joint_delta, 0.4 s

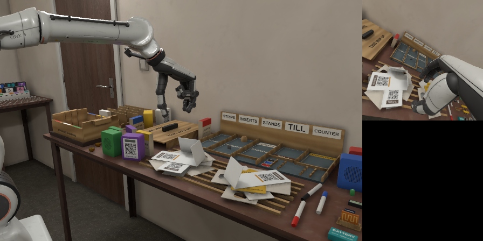R joints -3 -3 95 -18 56 -10, 640 43 262, 5 -1 -100, 100 0 5, 72, tips 22 19 177, 33 113 178, 9 110 178, -14 57 94, -30 55 85. Torso joints 369. Base. Camera 77 -751 470, 57 78 -25, 80 -59 -2

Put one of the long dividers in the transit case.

R466534532493411583466t500516500i500479500m500480500r501500500l500500500 B500500500
